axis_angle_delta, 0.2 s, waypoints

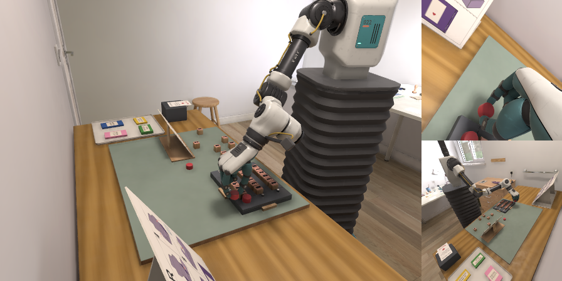R 452 -537 81, 0 0 -100, 34 -94 0, 10, tips 16 29 124, 16 63 125, 6 45 63, -10 43 56, -22 42 51. Base. Camera 1055 -664 534, -89 9 -44, 9 100 2

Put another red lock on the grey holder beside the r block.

position: 0.0 -0.1 0.0; rotation: 0.85 0.31 -0.42 0.1; gripper: 0.0; thumb: 0.1 1.2 -0.3; index: 0.1 -1.2 -0.4; middle: 0.0 0.0 0.0; ring: 0.0 -0.1 0.0; little: 0.0 0.0 0.0
base: -1.6 4.3 0.0
